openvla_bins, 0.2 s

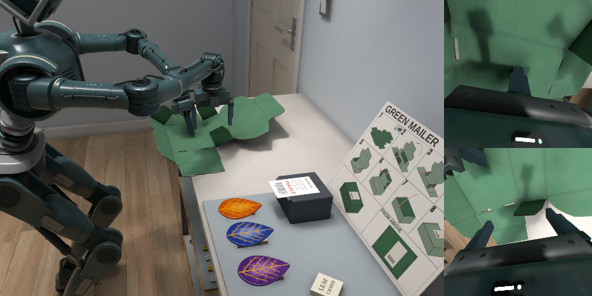R -32 -83 1372, 0 87 49, 97 -11 19, 110. L -114 -62 1506, 25 94 24, 21 19 -96, 0. Base. Camera 1479, 0 -87 -49

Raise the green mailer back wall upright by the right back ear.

127 137 134 127 122 127 255 128 128 128 128 128 128 0 128 128 128
